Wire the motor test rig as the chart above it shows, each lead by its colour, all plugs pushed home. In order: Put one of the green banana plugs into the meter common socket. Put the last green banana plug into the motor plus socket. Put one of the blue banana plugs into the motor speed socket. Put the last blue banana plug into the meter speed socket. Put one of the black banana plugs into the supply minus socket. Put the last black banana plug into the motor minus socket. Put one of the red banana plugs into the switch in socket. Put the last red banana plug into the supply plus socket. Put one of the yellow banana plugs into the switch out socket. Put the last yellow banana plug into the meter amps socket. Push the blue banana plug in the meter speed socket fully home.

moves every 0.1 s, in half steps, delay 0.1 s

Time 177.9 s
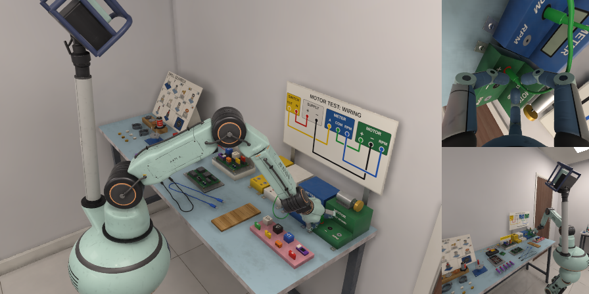C529 R594732532555569547553428545026t500479632i519510633m482511633e504621505

R469430477483490502500m501500500
R466406478470482499500
R461396484462476498500
R453396489455470497500
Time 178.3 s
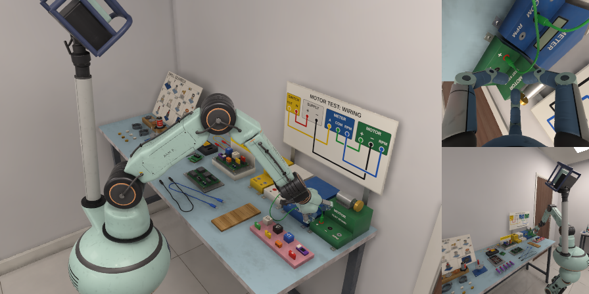C529 R587716527551576541548436560027t500479633i519511633m482511633e492605505

R434414506452466500500
R414442524449462500500
R402476541452462500500
R399504550458466501500
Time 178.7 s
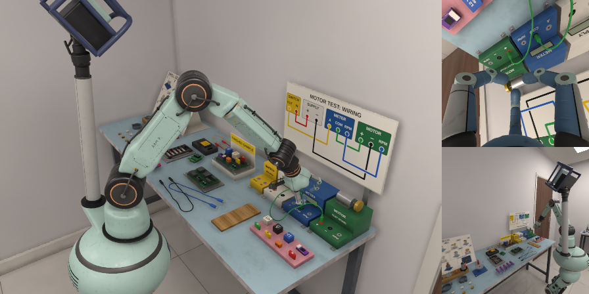C529 R572701529544587523528462588026t500479633i519511633m482511633e474591511

R398518556461468503500
R397522558465468505500
R398524556466468503500
R398526556467466502500
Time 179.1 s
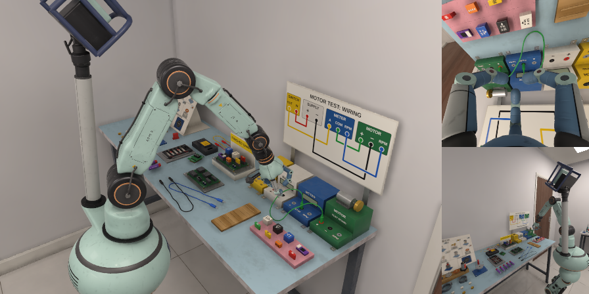C529 R549705541539592508506489599026t500479633i519511633m482511633e464586518

R398526556467466502500
R398526556467468502500
R399526555468468503500
R399526555468468503500
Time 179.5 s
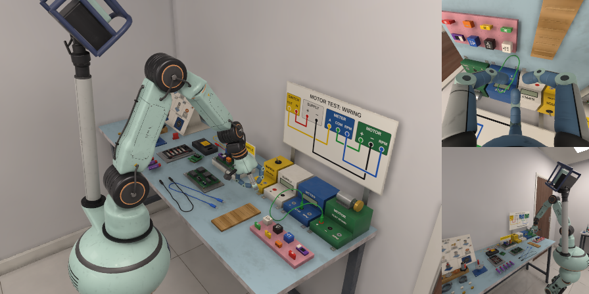C529 R527710553538592494481514597026t500479633i519511633m482511633e457585525

R400524553467468504500
R399524555467468504500
R398526556468468507500
R401528556467468509500
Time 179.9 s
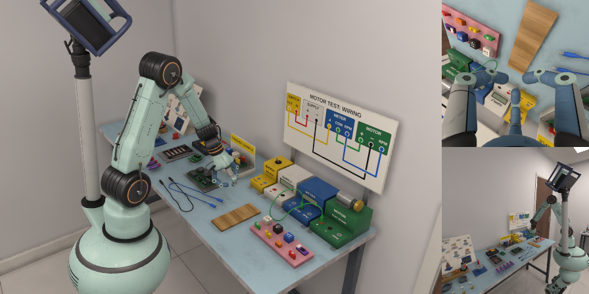C529 R505715565540590481459536584026t500479633i519511633m482511633e452588537

R403528555469470510500
R405534551471470511500
R428554537473474510500
R454574520480480507500
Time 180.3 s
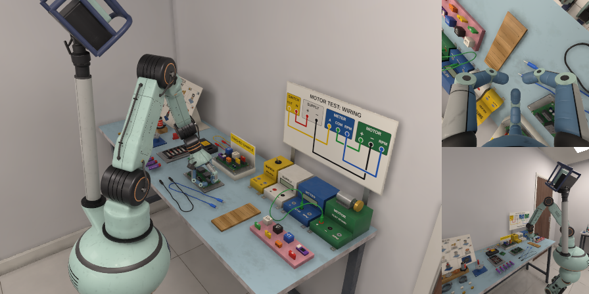C529 R485722576540586469439550562026t500479633i519511633m482511633e447595553

R486582501489488503500
R509574489496494500500
R514554487501498498500
R510532490
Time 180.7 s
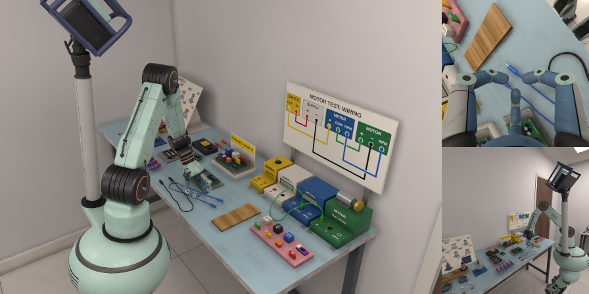C529 R482738576541584465434554552026t500479633i519511633m482511633e450606564

R505516496
R503506499
hold
hold
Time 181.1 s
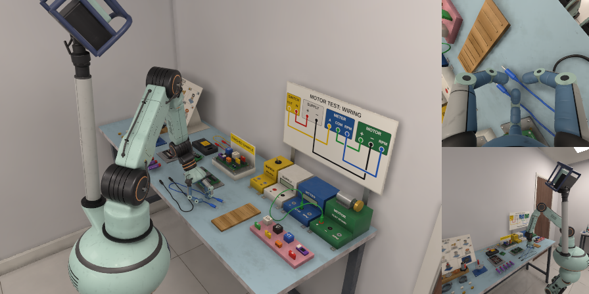C529 R483741575542584466434554553026t500479633i519511633m482511633e451607565

hold
R504502500
R507506500
R509508501
R508506502
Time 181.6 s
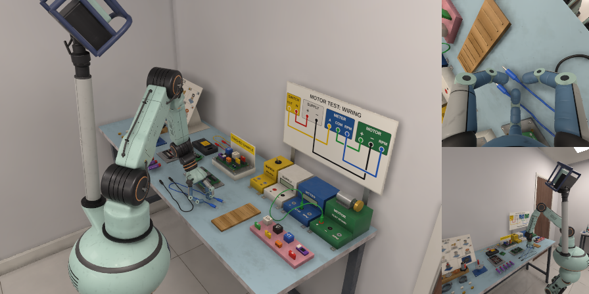C529 R485742575541584466434554553026t500479633i519511633m482511633e452608565

R508506502
R506506501
R506506501500498500500
R508506502
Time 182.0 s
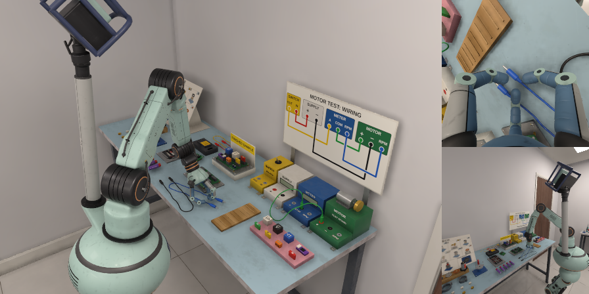C529 R486744576542584466434554553026t500479633i519511633m482511633e453609566

R509506501
R507506500
R505506499
R505508499
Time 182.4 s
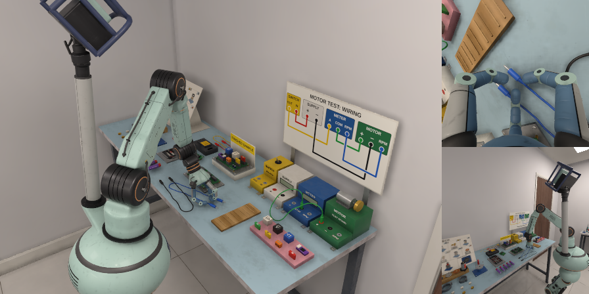C529 R488745576542584466434554553026t500479633i519511633m482511633e454610566

R504508498
R503508499
R503506499
R504506498
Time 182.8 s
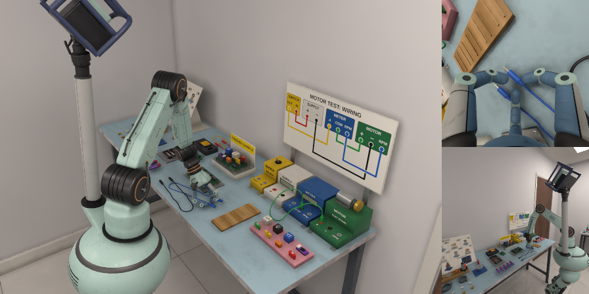C529 R489747575542584466434554553026t500479633i519511633m482511633e455612567

R501508498
R500510500
R500510500
R500510500
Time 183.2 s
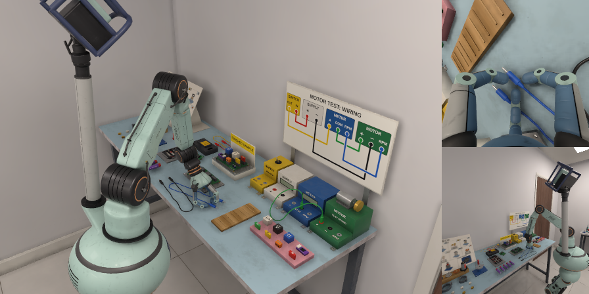C529 R489749575542584466434554553026t500479633i519510633m482510632e456613568

R500500500
hold
hold
hold
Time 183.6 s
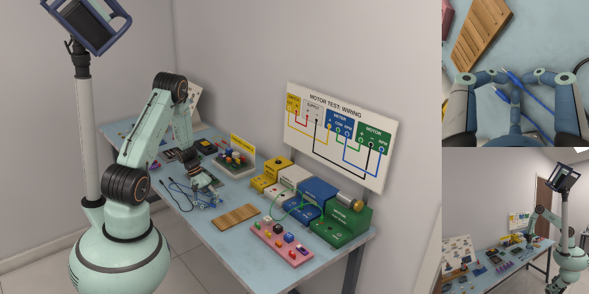C529 R489748575542584467434554553026t500479633i518510633m482510632e456613568

Rm499500500
hold
Rt500505500i495498500m504498500
hold
R500502500t500505500i495498500m504498500
Rt500504500i495497500m504497500
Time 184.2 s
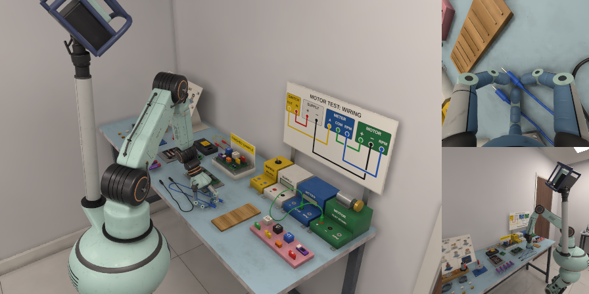C529 R489749575542584466434554553018t500483633i515509633m485509633e456613568

R500502500t500504500i496497500m504498500
Rt500504500i495497500m504498500
R500502500t500499500i499500500m504498500
R500504500t500500499i498499498m501499499
